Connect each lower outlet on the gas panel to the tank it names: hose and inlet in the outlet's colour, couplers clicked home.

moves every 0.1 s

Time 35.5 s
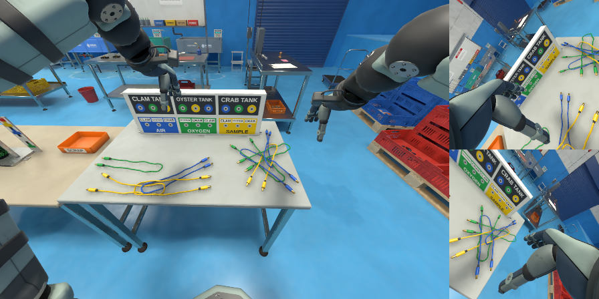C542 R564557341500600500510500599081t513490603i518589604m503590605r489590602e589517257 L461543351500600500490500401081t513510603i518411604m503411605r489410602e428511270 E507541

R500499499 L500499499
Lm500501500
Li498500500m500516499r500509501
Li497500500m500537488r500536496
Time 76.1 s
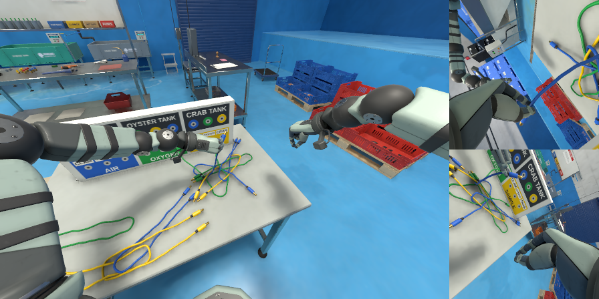C542 R561582353514598512441499581000t512536604i515545606m506537557r491535551e598530266 L493590361539541582410501543000t513468605i513453606m506462553r491465547e415531287 E507541

R472517536501488502500 L479483502504473497500
R472518533501489502500 L478485500503473498500
R472519530501490501500 L477487499503472499500
R471520526500491500500 L475490497502472499500
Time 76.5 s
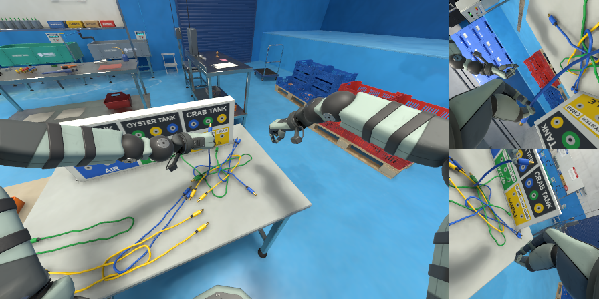C542 R548590368510598514429497570000t512536604i514544606m506537557r491535551e587536280 L482583362505536593400502504000t513468605i513453606m506462553r491465547e414523278 E507541

R470523522500492500500t501503499 L473492495500472499500e514480484
R469525517500494501500 L471494494499472499500e522478485
R469526513499495501500i501497499 L471495494498472499500e533476486
R470526511499495500500 L472496494498472500500e543478488
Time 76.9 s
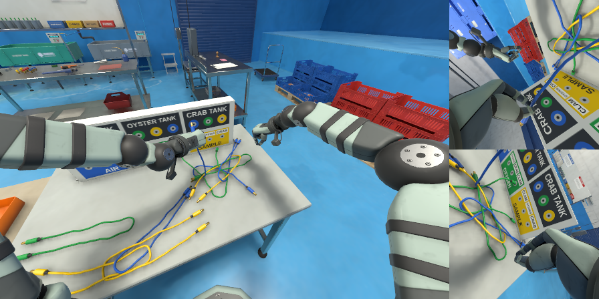C542 R535601376508599513422498563000t512535604i514544606m506537557r491535551e575544291 L469581360468538587407503464000t513468605i513453606m506462553r491465547e423514270 E507541

R470526511499495500500 L472496494498472500500e548482491
R469526511499496500500 L474495495499475499500e545487495
R469526512499496500500 L478496496499479499500
R473523510500496500500 L484497497499485500500
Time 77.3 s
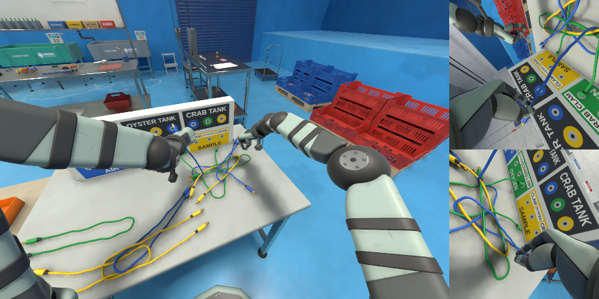C542 R521613382508599512418499558000t512535604i515544606m506537557r491535551e560554297 L458580357441540570424503435000t513468605i513453606m506462553r491465547e440508267 E507541

R478519507500496500500 L489498497499490500500
R485512505 L495498497500494500500
R490508502500499500500
R495503500500499500500
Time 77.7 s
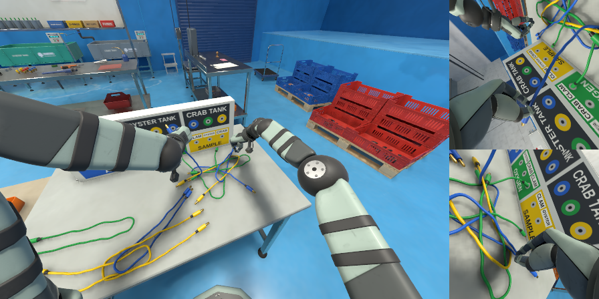C542 R514619385507599512416500554000t512535604i515544606m506537557r491535551e551562299 L455579356434540564431503427000t513468605i513453606m506462553r491465547e446507267 E507541

hold
L500500499
hold
hold
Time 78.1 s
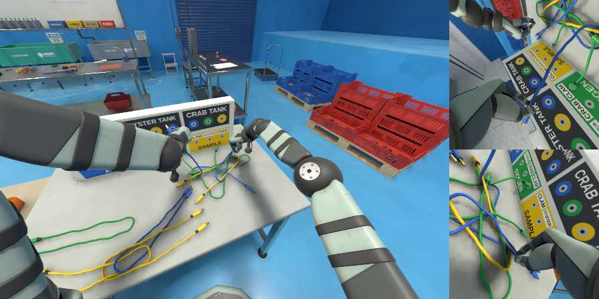C542 R514620385507599512416500554000t512535604i515544606m506537557r491535551e550563299 L455580356434540564431503427000t513468605i513453606m506462553r491465547e446507267 E507541

hold
R501499497 L501499499
R502499497 L502500499
R502499497
hold
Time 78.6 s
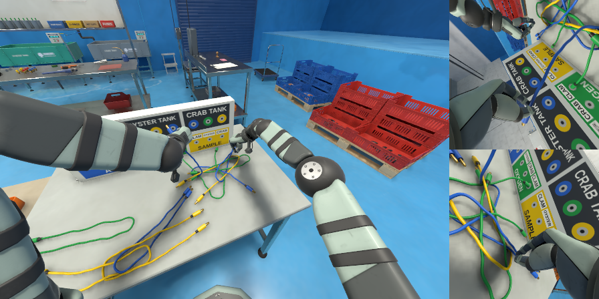C542 R514620385507599512416500554000t512535604i515544606m506537557r491535551e550562299 L455580356434540564431503427000t513468605i513453606m506462553r491465547e446507267 E507541

hold
R498503497
R495507495
R491512493
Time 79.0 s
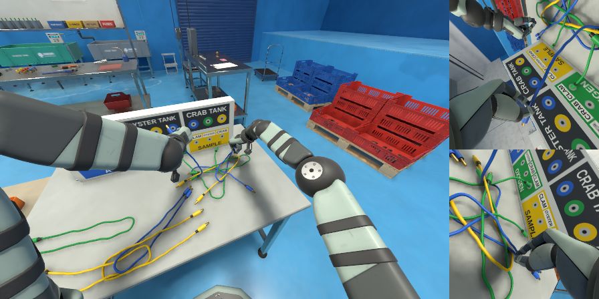C542 R513621384507599512416500554000t512535604i515544606m506537557r491535551e551563299 L455580356434540564431503427000t513468605i513453606m506462553r491465547e446507267 E507541

R489516493
R490519493
R493519495
R498518497
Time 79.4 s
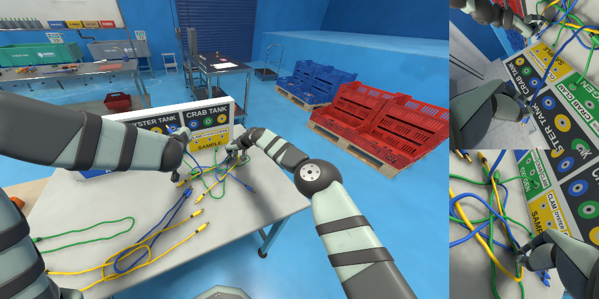C542 R509629382507599512416500554000t512535604i515544606m506537557r491535551e550565300 L455580356434540564431503427000t513468605i513453606m506462553r491465547e446507267 E507541

R500516498
R501512498
R500507498
R500503498
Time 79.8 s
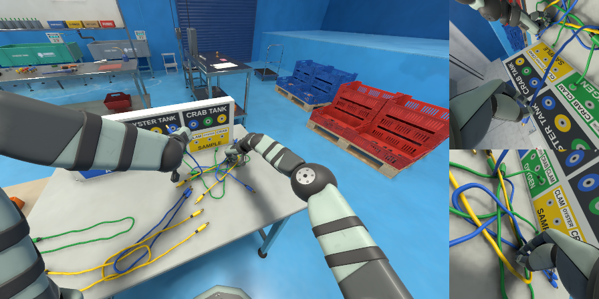C542 R509634382507599512416500554000t512535604i515544606m506537557r491535551e550569300 L455580356434540564431503427000t513468605i513453606m506462553r491465547e446507267 E507541

hold
R501499498
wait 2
R501501498
R501503498
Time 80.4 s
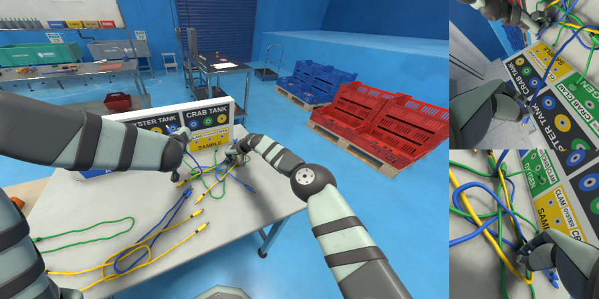C542 R509635382507599512416500554000t512535604i515544606m506537557r491535551e550569300 L455580356434540564431503427000t513468605i513453606m506462553r491465547e446507267 E507541

R500504498
R500504498
R500499498
hold
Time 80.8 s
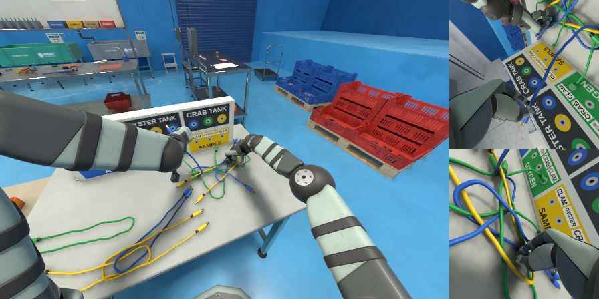C542 R509636382507599512416500554000t512535604i515544606m506537557r491535551e550570300 L455580357434540564431503427000t513468605i513453606m506462553r491465547e446507268 E507541

hold
hold
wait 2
R501499498
R504499498 L499500496500498499500
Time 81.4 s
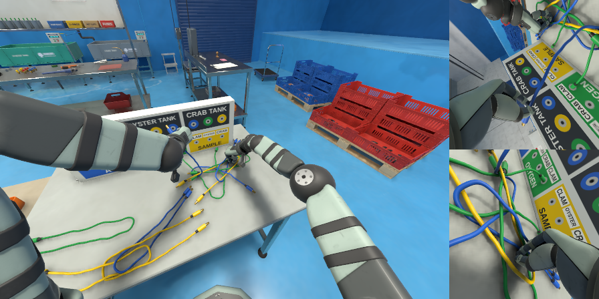C542 R509636382508599512416500554000t512535604i515544606m506537557r491535551e550570300 L455580356434540564431503427000t513468605i513453606m506462553r491465547e446507267 E507541

R507499498 L498502493500495498500
R512499498 L496505488499492497500
R517499498 L494509483498488495500
R519499499t501505499i500497499 L491512477498483493500
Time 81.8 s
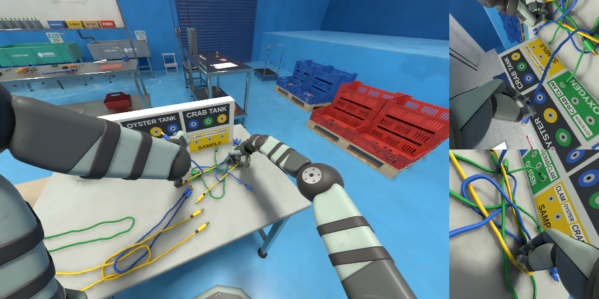C542 R514636382508599512416500554000t512535604i515544606m506537557r491535551e554569300 L453583351429546553443505418000t513468605i513453606m506462553r491465547e452507267 E507541

R520499499t501513496i501489495 L488513473498480492500
R520499498t502521491i503480490m500500499r500500499 L486515471498478492500
R520499498t503523489i504478488m500500497r500500498 L486516470498476491500
R519499499t504522490i504478489 L486516469498476491500
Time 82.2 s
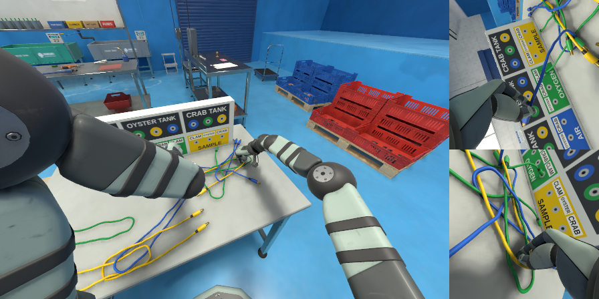C542 R522636383507599512416500554000t508540603i514542605m506537556r492535550e559567300 L447590338422556526473508404000t513468605i513453606m506462553r491465547e462508266 E507541

R518499499m500500498r500501498 L485516469498476490500
R514499498m500501498r500501498 L484516470498477490500
R509499498t508516493 L482516471498478491500
L478514476498482492500e488501509
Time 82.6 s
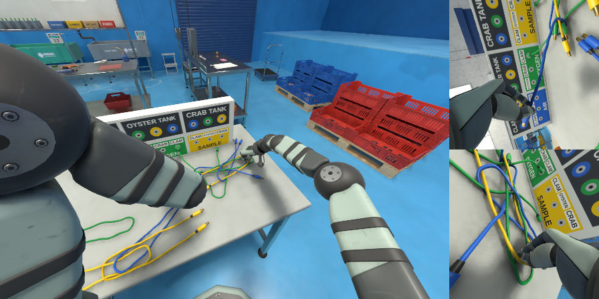C542 R527636383507599512416500554000t508544601i516533601m506539554r491536548e563567300 L440598325426567500506506400000t513468605i513453606m506462553r491465547e464509267 E507541

R501498499 L474512481498487493500
L469510486498493494500
L466507491499497495500
L463505495500501496500
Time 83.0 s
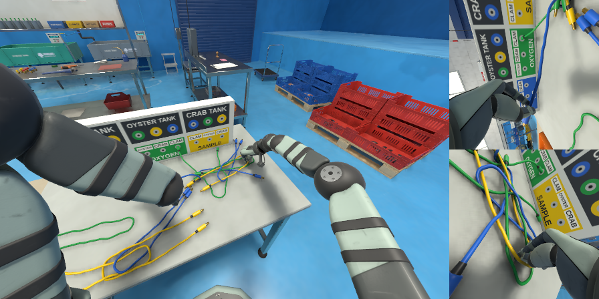C542 R528636383507599512416500554000t508544602i516533601m506539554r491536547e563567300 L426602319432573491516504401000t513468605i513453606m506462553r491465547e453508269 E507541

L463503498500504498500
L468502500500505498500
L475502500500504499500
L483501499500503499500
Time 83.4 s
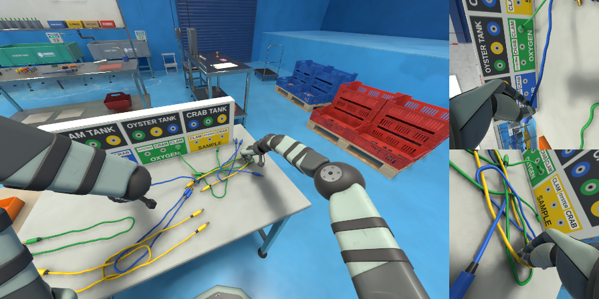C542 R528636383508599512416500554000t508544602i516533601m506539554r491536547e563567300 L414603319434575495510503401000t513468605i513453606m506462553r491465547e438508267 E507541

L490500499
L496499499
L500499500501500500500
hold
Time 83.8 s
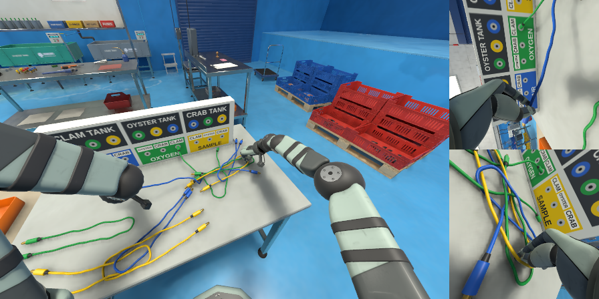C542 R528636383507599512416500554000t508544602i516533601m506539554r491536547e563567300 L412603320434575497510504401000t513468605i513453606m506462553r491465547e433508266 E507541

hold
hold
hold
L501498498
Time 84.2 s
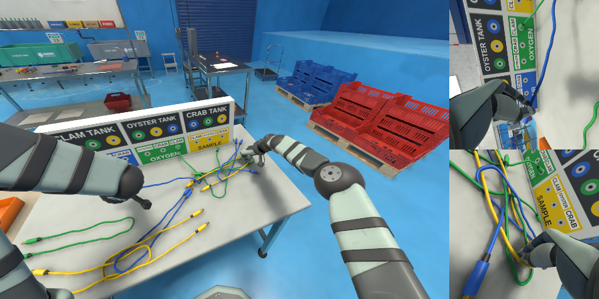C542 R528636383508599512416500554000t508544602i516533601m506539554r491536547e563567300 L412603320434575497510504401000t513468605i513453606m506462553r491465547e433508266 E507541

hold
L500498499
hold
hold
hold
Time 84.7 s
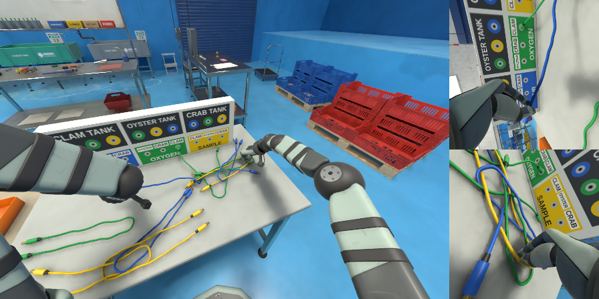C542 R528636383508599512416500554000t508544602i516533601m506539554r491536547e563567300 L412603320434575497510504401000t513468605i513453606m506462553r491465547e433508266 E507541

L497500499500501500500
L491500499500502500500e482504498
L482501499500503499500
L476502499500504499500
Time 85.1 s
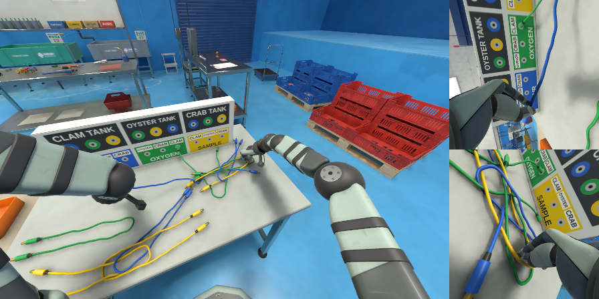C542 R528636383507599512416500554000t508544602i516533601m506539554r491536547e563567300 L407603320434575498507504400000t513468605i513453606m506462553r491465547e426509264 E507541

R500499498 L476502500500504499500
L479503499499503499500e497496488
L481502499500503499500e530485492
L479499500501504499500e533486495
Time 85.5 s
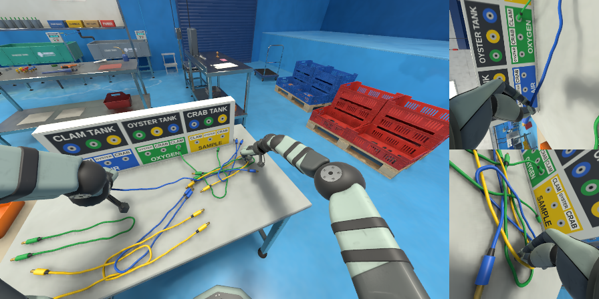C542 R528636383508599512416500554000t508544602i516533601m506539554r491536547e564567300 L398605320435576501502503400000t513468605i513453606m506462553r491465547e424508258 E507541

L473499501501504498500e513494496
L465501500501505498500e495501497
L460503500500505498500e484505498
L461504501500504498500e480508501
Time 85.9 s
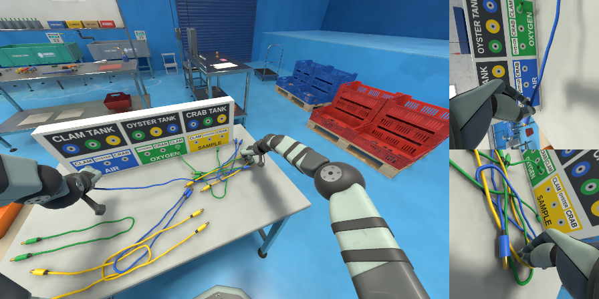C542 R528636383508599512416500554000t508544602i516533601m506539554r491536547e563567300 L383605320437577505496504400000t513468605i513453606m506462553r491465547e424507256 E507541

L463504501500502498500e483509507
L469503500500502499500e489508510
L483501499e494505508
hold
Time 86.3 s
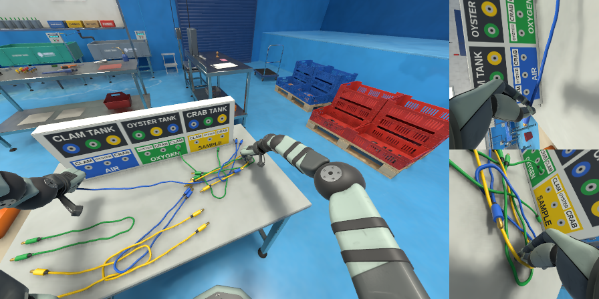C542 R528636383508599512416500554000t508544602i516533601m506539554r491536547e563567300 L371607321439579507493503400000t513468605i513453606m506462553r491465547e419510258 E507541

hold
hold
L501499499
hold
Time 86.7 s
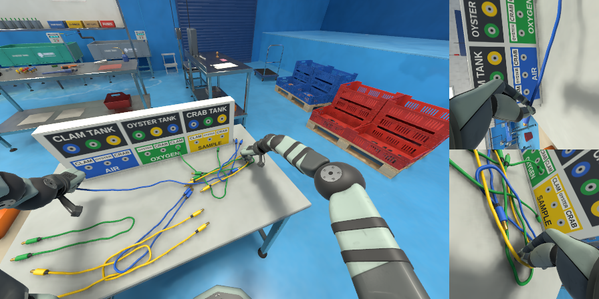C542 R528636383508599512416500554000t508544602i516533601m506539554r491536547e563567300 L371607321438578507493503400000t513468605i513453606m506462553r491465547e419510258 E507541

L500499499
L488500500500500499500e497504508
L473502501500501498500e493509515
L464504501500502498500e489513520
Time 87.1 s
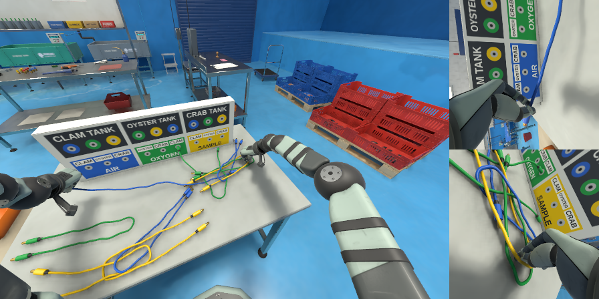C542 R528636383507599512416500554000t508544602i516533601m506539554r491536547e563567300 L365608321440579507493503400000t513468605i513453606m506462553r491465547e417512261 E507541

L462504501e488516521
L461503501500502499500e487518521
L462503500500502498500e486521521
L463503500e483522518
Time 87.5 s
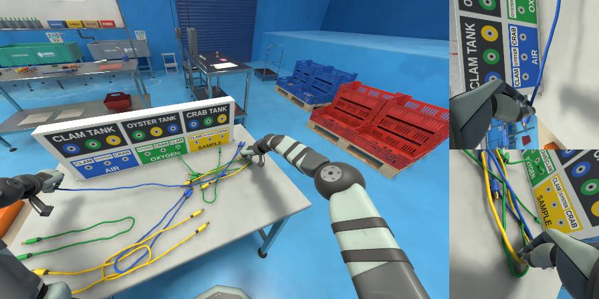C542 R528636383508599512416500554000t508544602i516533601m506539554r491536547e563567300 L349610322442581508490503401000t513468605i513453606m506462553r491465547e412519269 E507541

L463503500500502499500e478522509
L465503500500502499500
L469503500501502499500
L477501500501501499500
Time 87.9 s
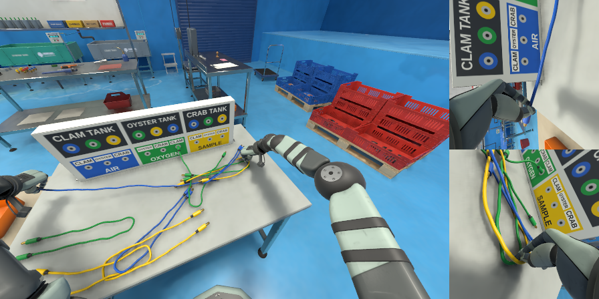C542 R528636383508599512416500554000t508545602i516533601m506539554r491536547e564567300 L334612322444582510488503401000t513468605i513453606m506462553r491465547e403527270 E507541

L485500500
L494499500
L499499499
hold
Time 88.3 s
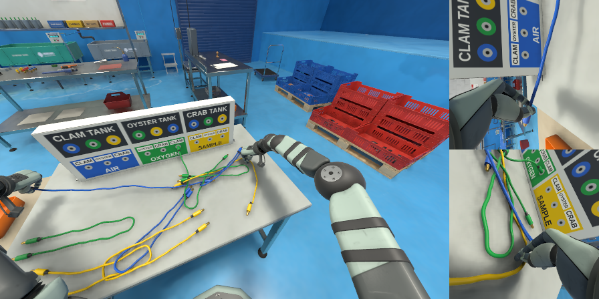C542 R528636383508599512416500554000t508545602i516533601m506539554r491536547e564567300 L330612322445583510487504401000t513468605i513453606m506462553r491465547e399530269 E507541

hold
hold
hold
hold
